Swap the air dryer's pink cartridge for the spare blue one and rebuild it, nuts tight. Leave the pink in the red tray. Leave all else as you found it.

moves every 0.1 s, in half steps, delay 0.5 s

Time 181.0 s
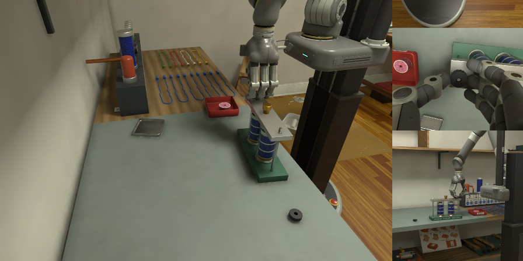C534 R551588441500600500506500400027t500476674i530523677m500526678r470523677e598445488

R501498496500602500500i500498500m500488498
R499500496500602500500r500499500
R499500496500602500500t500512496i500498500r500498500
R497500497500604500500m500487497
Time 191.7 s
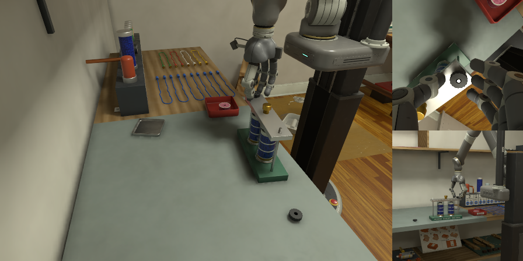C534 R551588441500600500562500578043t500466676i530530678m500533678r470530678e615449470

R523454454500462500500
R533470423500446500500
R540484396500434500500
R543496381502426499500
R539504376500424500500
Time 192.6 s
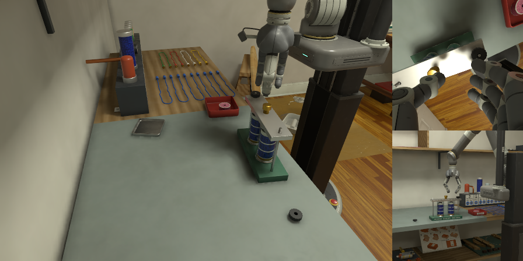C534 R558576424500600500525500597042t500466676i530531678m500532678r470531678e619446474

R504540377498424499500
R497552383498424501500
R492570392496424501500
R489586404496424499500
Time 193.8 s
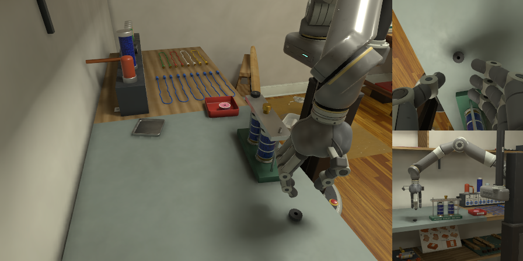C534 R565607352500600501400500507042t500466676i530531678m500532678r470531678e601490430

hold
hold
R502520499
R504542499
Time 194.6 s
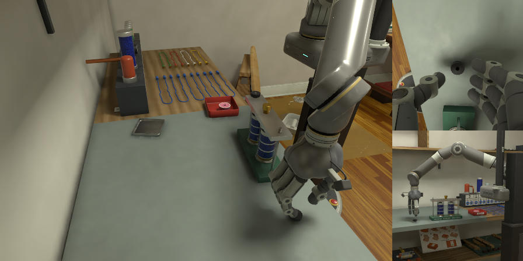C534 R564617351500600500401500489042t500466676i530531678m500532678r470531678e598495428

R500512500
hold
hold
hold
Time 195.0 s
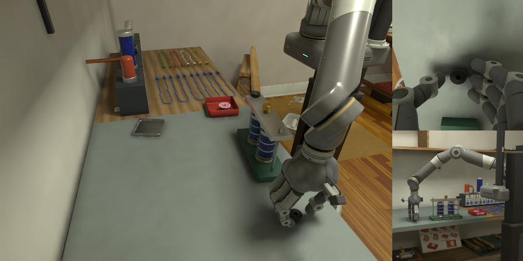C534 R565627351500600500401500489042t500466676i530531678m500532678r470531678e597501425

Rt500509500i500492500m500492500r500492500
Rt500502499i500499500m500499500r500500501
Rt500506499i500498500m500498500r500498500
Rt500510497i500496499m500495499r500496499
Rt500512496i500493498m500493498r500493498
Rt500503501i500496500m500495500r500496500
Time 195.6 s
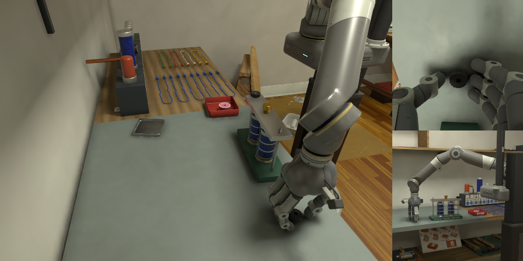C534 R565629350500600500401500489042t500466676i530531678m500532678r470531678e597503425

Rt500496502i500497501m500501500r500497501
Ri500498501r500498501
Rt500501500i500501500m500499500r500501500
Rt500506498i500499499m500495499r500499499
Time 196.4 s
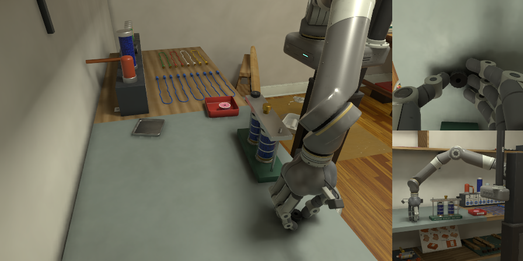C534 R565629350500600500401500489030t500474676i530522678m500527678r470522678e597503425

R499440504500460500500i500498500m500488497r500497500
R499418511500428500500i500498500r500498500
R496412518500410500500
R494422522500402500500
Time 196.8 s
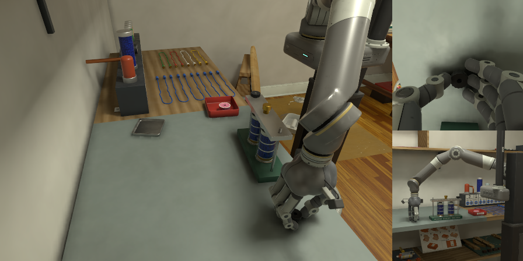C534 R565629350500600500401500489026t500478675i530520677m500527678r470520677e597503425

R493434527502398499500
R493444529502398499500
R494450531502400499500t500508498m500487497r500499500
R492458533502400499500
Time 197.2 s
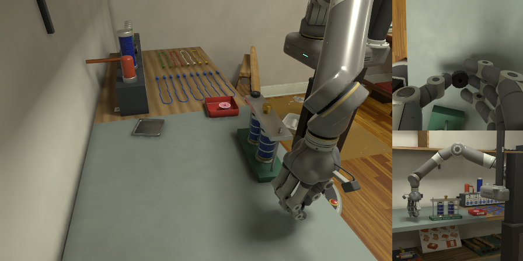C534 R565617352500600500409500458025t500479675i530517676m500528679r470517677e595494429

R492462533502400499500
R493468535500400500500
R493470537500400500500t500506498m500489497
R491472538502400499500t500505498r500501500
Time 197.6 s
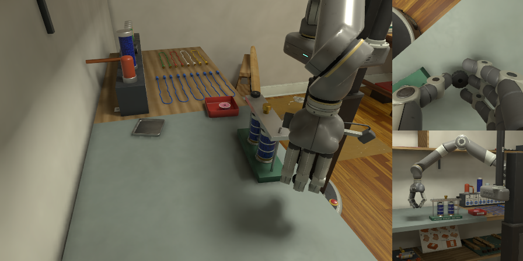C534 R563601357500600499464499407025t500479675i530516676m500528679r470516676e590482439

R491476536502400499500i500501500
R493478535502398499500t500504499
R493476537500398500500m500488497
R491478538500400500500t500505498
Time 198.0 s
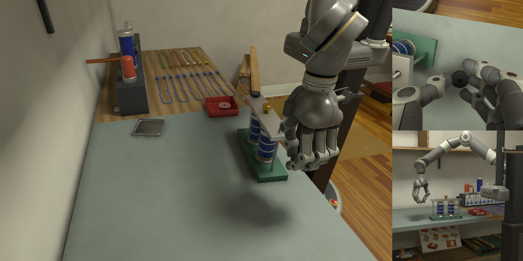C534 R562593364500600499539500408025t500479675i530516676m500528679r470516676e585475448

R491478538502400499500t500506498
R493480535502400499500
R493482535500402500500
R493484535500410500500
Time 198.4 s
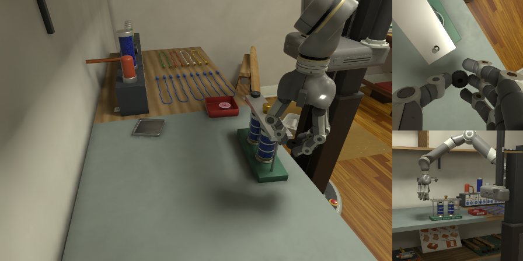C534 R560587372500600500592500462026t500479675i530517676m500528679r470516676e579470457

R495490526502430499500
R496496516502454499500
R498500507500478500500
R501500502500494500500
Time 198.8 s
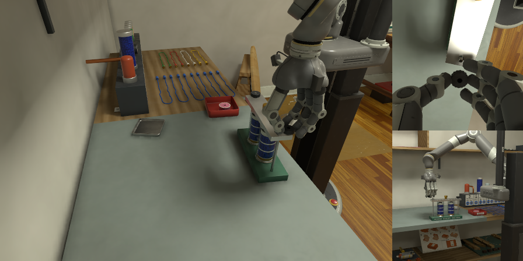C534 R559582381500600500593500537025t500478676i530517676m500527679r470517676e575466466

hold
hold
hold
R500504500
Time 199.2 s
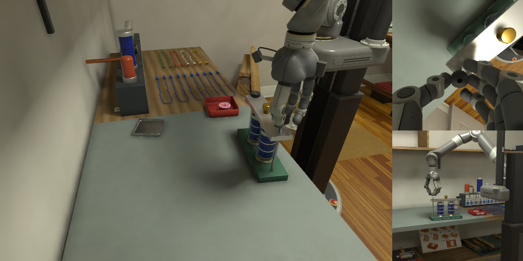C534 R557580386500600500560500580025t500478676i530517676m500527679r470517676e572465473

R501510502
R500512500
R500512500
R500510500
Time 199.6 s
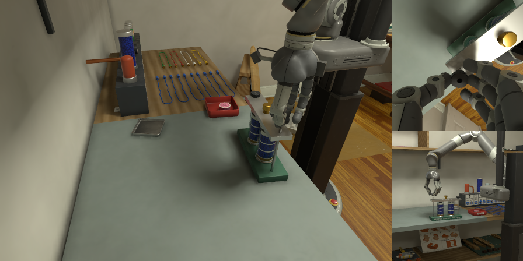C534 R557580387500600500558500581025t500478676i530517676m500527679r470517676e572464473

R500510500
R500510500
R500510500
R500510500
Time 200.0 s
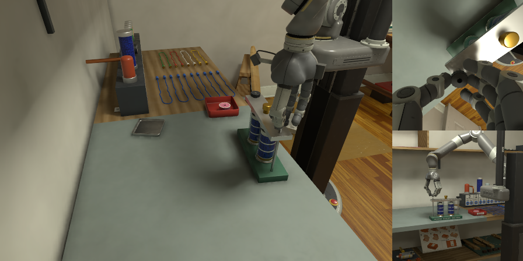C534 R557582387500600500558500581025t500478676i530517676m500527679r470517676e571465472

R500512500
R500510500
hold
hold
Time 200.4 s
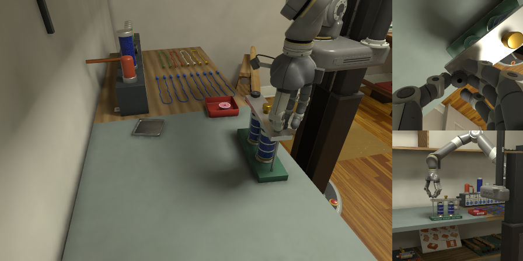C534 R557584387500600500558500581025t500478676i530517676m500527679r470517676e571466471

R500500500500508500500t500508498i500499500m500488496r500499500
R500500500500518500500t500509497i500498500m500487496
R500500500500536500500e515492494
R500500500498558501500r500499500
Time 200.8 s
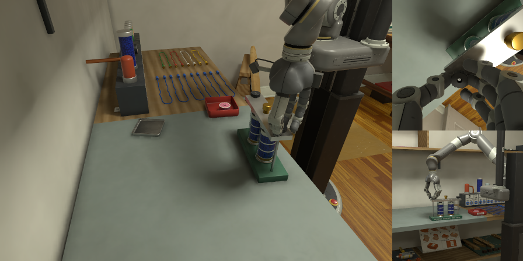C534 R557587387500600500558500581025t500478676i530517676m500527679r470517676e570467471

R501500502498580501500
R501500502500596500500t500507498i500501500m500489497
R500502500500602500500r500501500
R501500502500604500500
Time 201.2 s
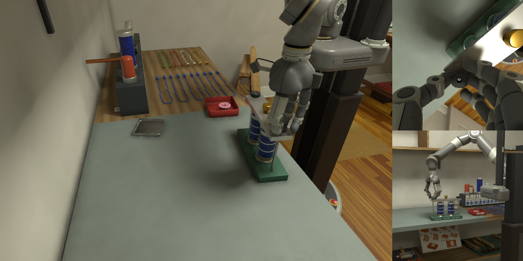C534 R557587387500600500563500577025t500478676i530516676m500526679r470516676e570467470

R502500501500604500500t500506498
R502502499500604500500t500507498
R502500499500604500500
R502500499500604500500t500508497m500489497
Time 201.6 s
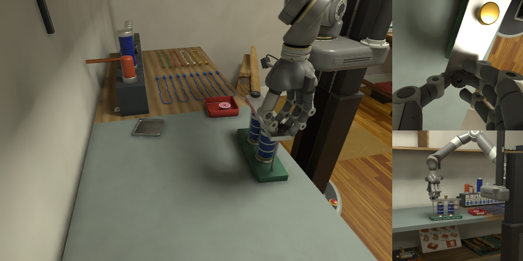C534 R557587387500600500595500530025t500478676i530515676m500526679r470515676e575465468

R502502499500604500500
R502500499500606500500
R501500498500608500500t500509497
R501500498500610500500t500510497i500499500r500499500
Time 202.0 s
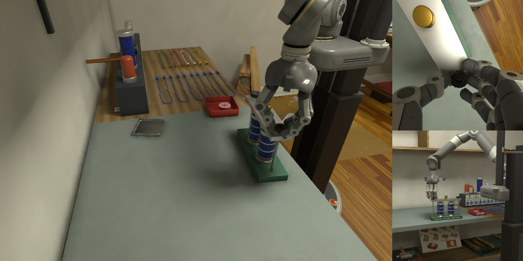C534 R557587387500600500588500452025t500477676i530516676m500526678r470516676e581462466

R501500498500610500500m500489497
R501502498500610500500
R501500498500608500500
R499500496500610500500
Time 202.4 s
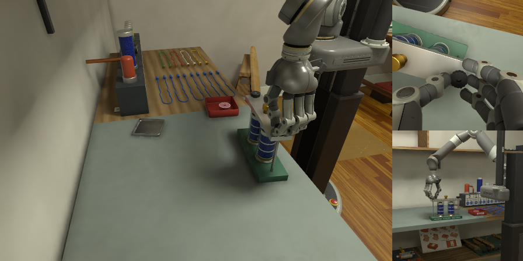C534 R558587388500600500527500404025t500477676i530516676m500526678r470516676e587461463

R499502496500610500500
R499500496500608500500t500508497i500501500r500501500
R499500496500608500500t500508498m500490497
R498502499502610499500e535506476
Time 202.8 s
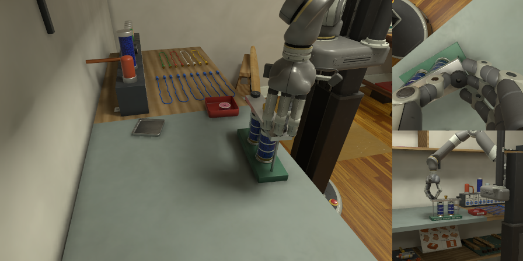C534 R558587387500600500446500416025t500477676i530516676m500525678r470515676e593460460

R498500499502608499500
R499500498501610502500
R498502499501612502500
R498502499500614500500
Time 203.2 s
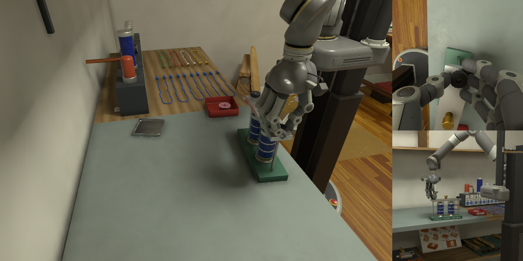C534 R558587387500600500401500484025t500477676i530516676m500526678r470515676e599460457

R498502499500614500500t500507498
R498500501500614500500m500490497
R498500501500614500500t500506498
R498502501500584500500
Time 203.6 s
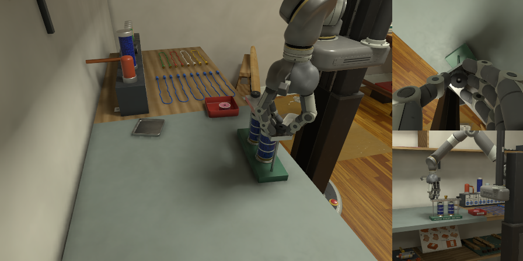C534 R558587387500600500422500563025t500477676i530516676m500526678r470516676e606461452

R500500500500536500500
R500500500500508500500
Rm500489497
Rt500505498
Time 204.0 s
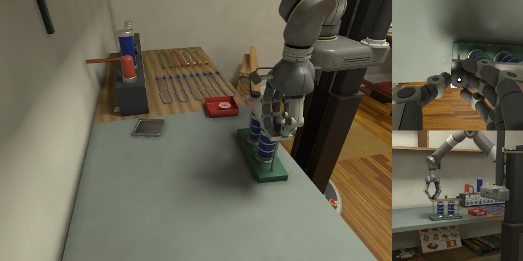C534 R558587386500600500499500600025t500477676i530516676m500526679r470516676e613464448

Rt500503499m500495499
R501500502500498500500t500499500m500501500
R501500502500490500500t500498500i500502500m500502500r500502500
R502502501500480500500t500497500i500503500m500503500r500504500
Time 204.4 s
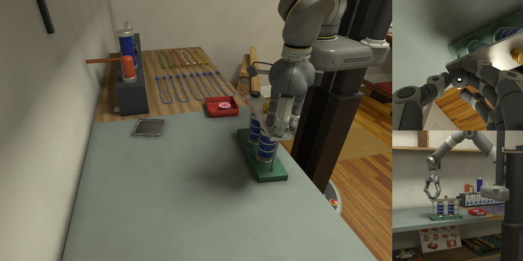C534 R557587386500600500537500593026t500478676i530516676m500527679r470516676e617465446

R501502502500452500500t500496500i500505500m500504500r500505500
R501500502500418500500t500490500i500510501m500508500r500510501
R501498502500398500500i500511501m500505499r500511501
R500498500500390500500t500494499m500500499
R500500500500390500500i500505501m500497500r500505501
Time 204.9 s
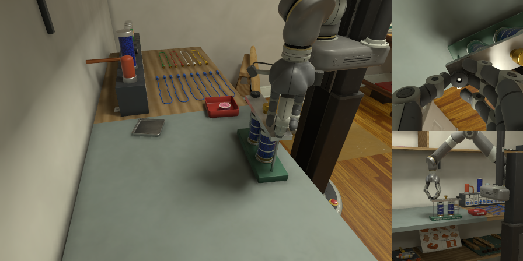C534 R557587386500600500534500594029t500476676i530517676m500528679r470517676e616465446

R500500500500390500500
R501500502500390500500
R501498502499390498500i500501500m500499500
R501498502499392498500t500501500
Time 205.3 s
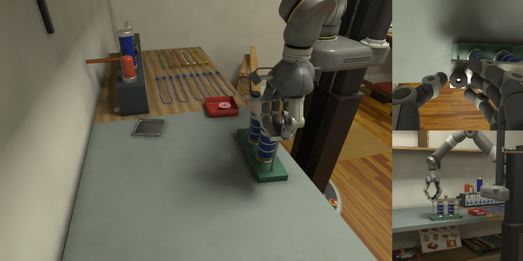C534 R558587387500600500479500598043t500468676i530526677m500535679r470526677e611463449

R501500502500392500500
R501500502500392500500
R501500502500390500500
R498500501499390498500
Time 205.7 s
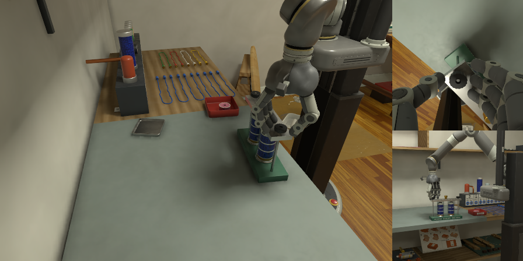C534 R558587387500600500413499548043t500466676i530531678m500532678r470531678e604461453

R498500501499392498500
R498500501500392500500
R501500502500390500500
R501500502500390500500
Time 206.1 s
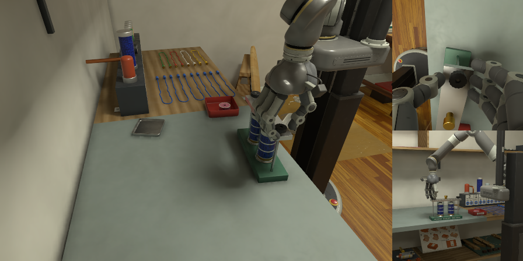C534 R558587387500600500406500467042t500466676i530531678m500532678r470531678e598460457

R498500501500392500500
R498500501500394500500
R500500500500394500500
R500500500500394500500
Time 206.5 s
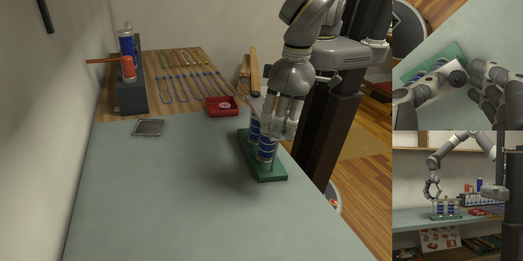C534 R558587387500600500462500408042t500467676i530531678m500532678r470531678e591460460

R498500499500396500500e479508508
R498500499500396500500
R500500500500396500500
R500500500500396500500
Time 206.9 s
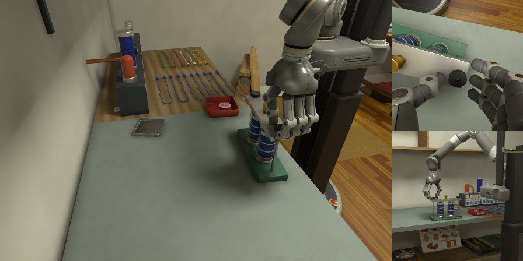C534 R558587387500600500543500410042t500467676i530531678m500532678r470531678e585461464

R500500500500396500500
R502500499500396500500
R502500499500396500500
R500500500500406500500
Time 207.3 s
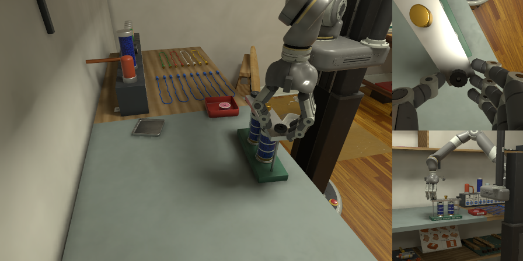C534 R557587387500600500595500469042t500467676i530531678m500532678r470531678e580463466

R498500501500446500500
R500500500500484500500
R502500499500498500500
hold
